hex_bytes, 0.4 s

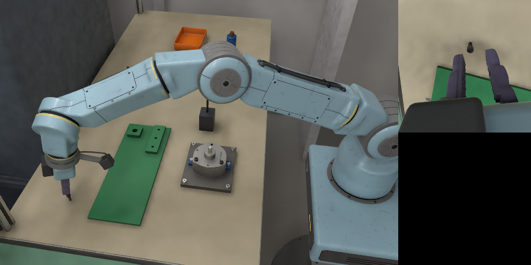R -302 671 538, -16 99 -6, -35 0 94, 25. Camera 727, 0 68 73, 100 0 0

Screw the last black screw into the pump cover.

800800800800800800B29
